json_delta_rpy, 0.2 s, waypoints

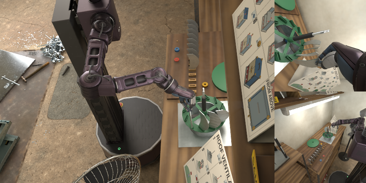R 415 -507 230, 9 -52 -85, 99 1 10, 0, tips 13 32 104, 14 42 105, 6 37 54, -8 35 49, -18 35 44. Base. Camera 379 -1284 1356, -13 62 -77, 98 -2 -18

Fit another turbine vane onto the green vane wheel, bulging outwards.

{"arm": {"position": {"x": 4.1, "y": 12.9, "z": -2.6}, "rotation": {"roll": -0.1, "pitch": -0.1, "yaw": 0.0}, "thumb": {"thumb_x": 0.4, "thumb_y": 7.2, "thumb_z": -2.2}, "index": {"index_x": 1.0, "index_y": -6.7, "index_z": -2.3}, "middle": {"middle_x": 0.0, "middle_y": 0.0, "middle_z": -0.1}, "ring": {"ring_x": -0.1, "ring_y": -0.3, "ring_z": 0.2}, "little": {"little_x": 0.3, "little_y": -0.5, "little_z": 0.4}}}
